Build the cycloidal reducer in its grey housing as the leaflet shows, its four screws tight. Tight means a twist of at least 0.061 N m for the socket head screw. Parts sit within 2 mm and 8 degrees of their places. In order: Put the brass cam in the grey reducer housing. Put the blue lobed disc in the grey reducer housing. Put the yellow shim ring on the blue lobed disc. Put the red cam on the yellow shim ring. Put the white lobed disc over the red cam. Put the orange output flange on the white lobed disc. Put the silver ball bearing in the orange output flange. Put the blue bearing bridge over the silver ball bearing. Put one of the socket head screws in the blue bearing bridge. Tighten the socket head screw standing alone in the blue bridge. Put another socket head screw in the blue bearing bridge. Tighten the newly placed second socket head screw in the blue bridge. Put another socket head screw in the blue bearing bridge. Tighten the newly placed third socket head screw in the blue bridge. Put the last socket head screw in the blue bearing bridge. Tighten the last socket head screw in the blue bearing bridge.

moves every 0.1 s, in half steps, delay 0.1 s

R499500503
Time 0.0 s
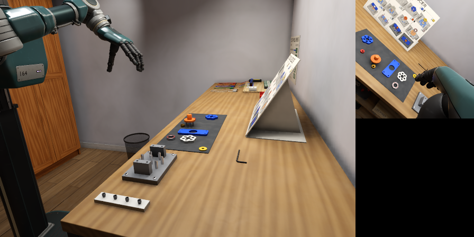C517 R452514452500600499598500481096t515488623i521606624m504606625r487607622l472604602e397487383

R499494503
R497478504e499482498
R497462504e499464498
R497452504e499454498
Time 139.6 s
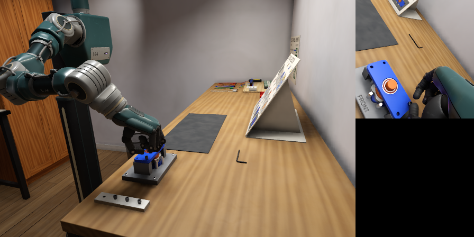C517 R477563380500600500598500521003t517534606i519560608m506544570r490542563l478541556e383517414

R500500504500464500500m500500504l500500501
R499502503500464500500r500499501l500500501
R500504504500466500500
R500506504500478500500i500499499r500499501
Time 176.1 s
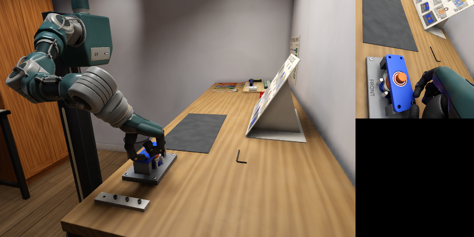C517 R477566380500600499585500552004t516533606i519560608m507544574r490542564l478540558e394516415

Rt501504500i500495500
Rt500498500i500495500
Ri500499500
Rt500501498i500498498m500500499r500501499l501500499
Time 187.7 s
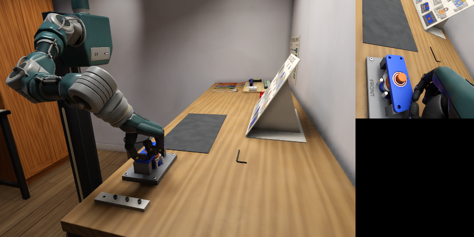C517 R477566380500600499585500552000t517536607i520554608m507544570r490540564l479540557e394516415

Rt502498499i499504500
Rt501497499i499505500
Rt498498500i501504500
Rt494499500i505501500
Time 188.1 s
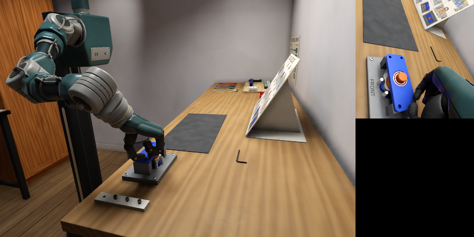C517 R477566380500600499585500552001t519535605i518557608m507544570r490540564l478540557e394516415

Rt492501500i508498500
Rt493502500i507497500
Rt497503500i503496499
Rt502505499i498494498
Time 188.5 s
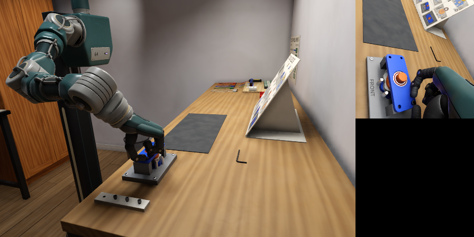C517 R477566380500600499585500552001t511535606i526557608m507544570r490540564l478540557e394516415

Rt504507498i495492497
Rt505505499
hold
Rt504505498
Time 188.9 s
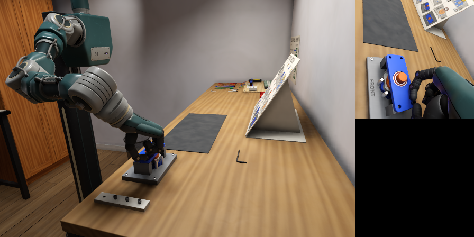C517 R477566380500600499585500552000t512537606i525552607m507544570r490540564l479540557e394516415

Rt505505497i497495497
hold
Rt505505497i497495497
Rt504506497i497495497
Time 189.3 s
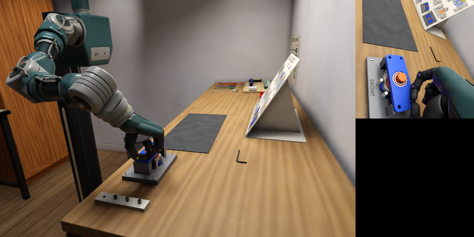C517 R477566380500600499585500552000t516536606i523553608m507544570r490540564l479540557e394516415

Rt504506497
hold
Rt502500499i499500499
Rt502499499i499503499
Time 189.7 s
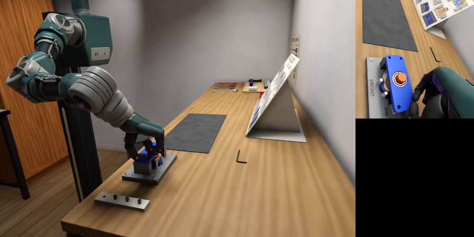C517 R477566380500600499585500552000t518536606i519554608m507544570r490540564l479540557e394516415

Rt501497499i499505500
Rt499497500
Rt496499500i504502500
R499498503t493501500i507499500
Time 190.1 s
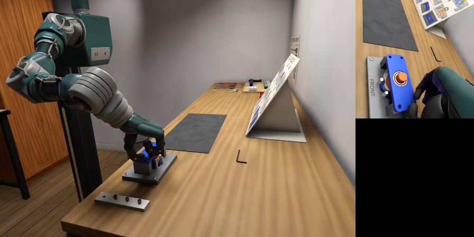C517 R477566380500600499585500552002t519534605i518558608m507544570r490540564l479540557e394516415

Rt492502500i508497500
Ri504496500
Rt499504500i499495499
Rt504507499i496493498
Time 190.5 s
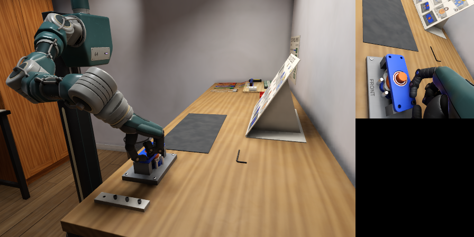C517 R477566380500600499585500552000t511535606i527556608m507544570r490540564l479540557e394516415

Rt505508498i496493497
Rt505505499i497495498
Rt505505498
Rt505505497
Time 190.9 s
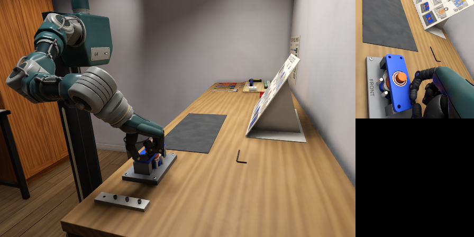C517 R477566380500600499585500552000t512538607i525552608m507544570r490540564l479540557e394516415

Rt505505497i497495497
Rt505505496i497495496
Ri497495496
Rt505506497
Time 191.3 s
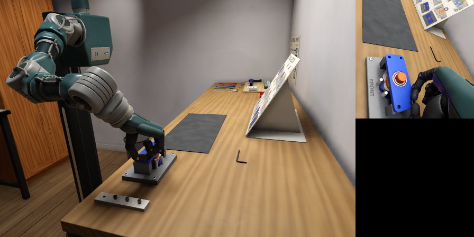C517 R477566380500600499585500552000t515537606i522553608m507544570r490540564l479540557e394516415

Ri499495497
hold
Rt502499500i500502500
Rt502498499i499505499
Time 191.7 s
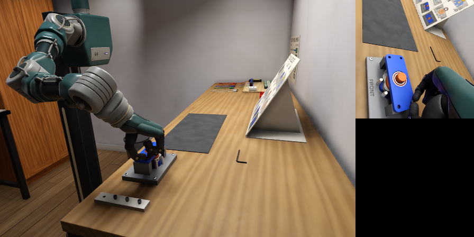C517 R477566380500600499585500552000t518536606i519554608m507544570r490540564l478540557e394516415

Ri499505500
Rt498498500i502503500
Rt494499500i506500500
Rt491501500i508498500
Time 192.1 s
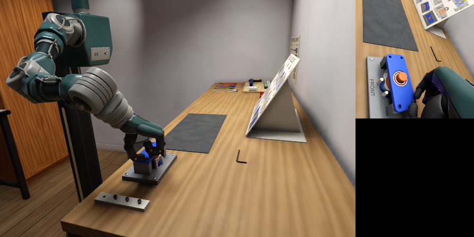C517 R477566380500600499585500552002t519534605i519558607m507544570r490540564l479540557e394516415

Rt493502500i506496500
Rt497503500i501495499
Rt502505499i497494498
Rt505507499i495493498
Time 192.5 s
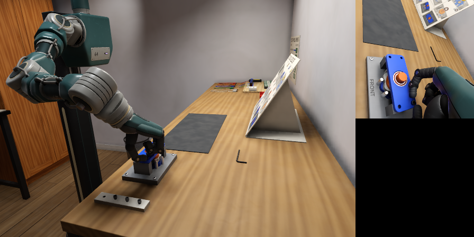C517 R477566380500600499585500552000t510536606i527555607m507544570r490540564l479540557e394516415

Rt505505499
hold
Rt505505497
Ri498495497
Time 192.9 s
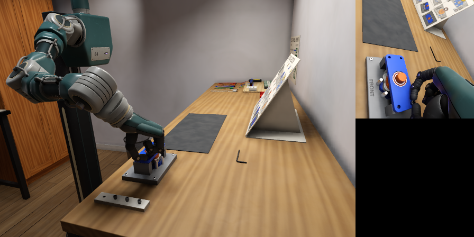C517 R477566380500600499585500552000t513537607i523553608m507544570r490540564l479540557e394516415

Rt504505497i497495497
Rt504505497
Rt505506497i498495497
Rt505506497
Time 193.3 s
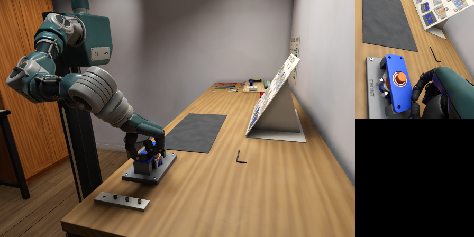C517 R477566380500600499585500552000t516536606i520553608m507544570r490540564l479540557e394516415

hold
Rt502500499i500501499
Rt502498499i500504499
Ri499505500
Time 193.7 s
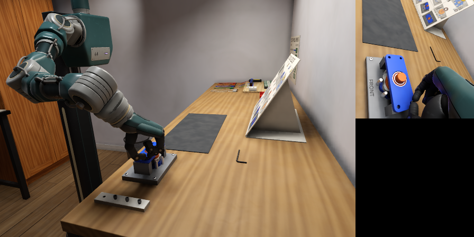C517 R477566380500600499585500552000t518536606i519554608m507544570r490540564l479540557e395516415

Rt499498500i501504500
Rt495499500i504501500
Rt492500500i507498500
Rt492501500i507497500
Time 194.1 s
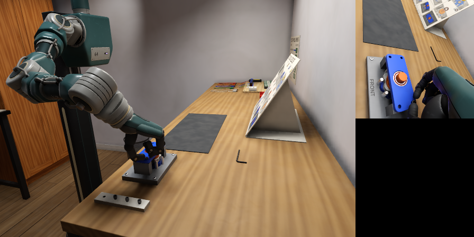C517 R477566380500600499585500552002t518534605i520558607m507544570r490540564l479540557e394516415

Rt495502500i503496500
Rt501505500i499495499
Rt504507499i496493498
Rt505507498i496493497
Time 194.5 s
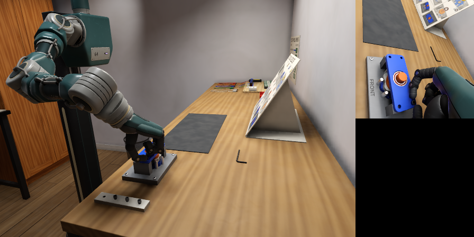C517 R477566380500600499585500552000t511536606i526554607m507544570r490540564l479540557e394516415

Rt505505498i497495498
Ri497495497
Rt505505497
Rt505505497i497495497
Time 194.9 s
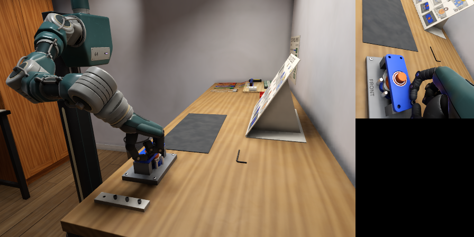C517 R477566380500600499585500552000t513537607i524553608m507544570r490540564l479540557e394516415

Rt505505497i497495497
Rt505505497i497495497
Rt505506497
hold
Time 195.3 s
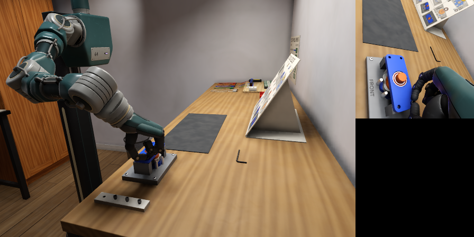C517 R477566380500600499585500552000t516537606i521553608m507544570r490540564l479540557e394516415

hold
Rt502499499i499502499
Rt502497499i498505499
Rt501497499
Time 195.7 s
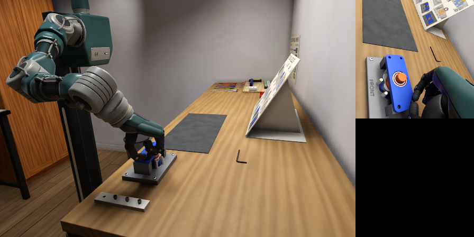C517 R477566380500600499585500552000t518536606i520554608m507544570r490540564l479540557e394516415

Rt497498500i502503500
Rt493500500i506500500
Rt491501500i508497500
Rt494502500
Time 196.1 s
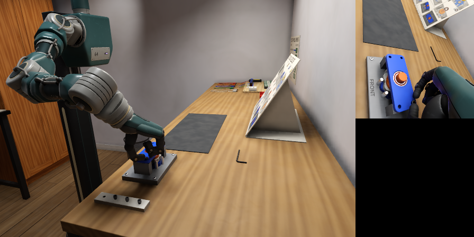C517 R477566380500600499585500552002t516534605i522558607m507544570r490540564l479540557e394516415

Rt499504500i501495499
Rt503506499i496493498
Rt505507499i495492498
Rt505505499i497495498
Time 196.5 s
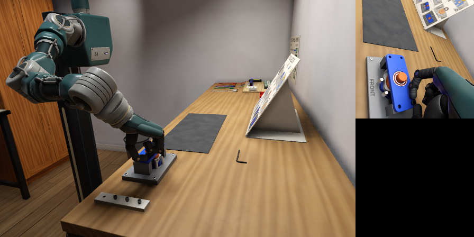C517 R477566380500600499585500552000t511537605i525552606m507544570r490540564l479540557e394516415

hold
hold
Rt505505497i497495497
hold
Rt506505497i497495497
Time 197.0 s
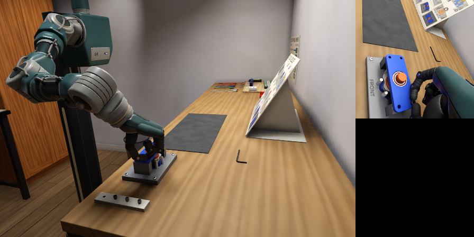C517 R477566380500600499585500552000t514537606i523553608m507544570r490540564l479540557e394516415

Ri497495496
Rt505506497
hold
Rt502499499i500501499
